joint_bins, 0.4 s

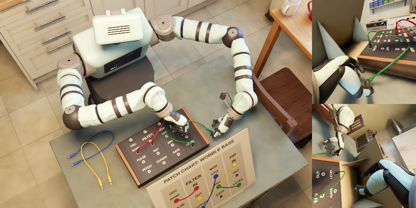R joints 123 46 -69 91 101 -88 60, 599 17 207, 25 -12 -96, 76 64 12, 12, tips 12 22 104, 13 57 106, 5 36 62. L joints 99 71 -84 79 -54 65 142, 604 186 32, -37 -38 -85, -73 69 0, 12, tips 15 -22 91, 14 -57 92, 5 -36 62. Torso joints 125. Base. Camera 988 -278 1414, -40 21 -89, 49 87 -2

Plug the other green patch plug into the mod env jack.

128 128 128 128 128 128 128 36 128 128 128 128 128 128 128 128 128 120 126 127 131 127 117 128 39 128 128 128 128 128 128 128 128 128 128 128 128 128
